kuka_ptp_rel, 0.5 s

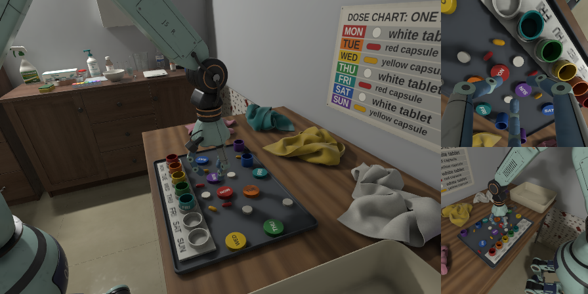R joints 4 21 110 1 39 -95, 431 -36 852, -1 0 -100, 0 100 0, 47, tips 0 -32 146, 27 16 146, -27 16 146. Torso joints 209. Camera 157 -511 1220, 47 74 -48, 83 -56 -6

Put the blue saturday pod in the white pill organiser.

PTP_REL {A1 -3.73, A2 11.89, A3 -23.30, A4 -1.09, A5 11.38, A6 4.57}
GRIP(47.5)
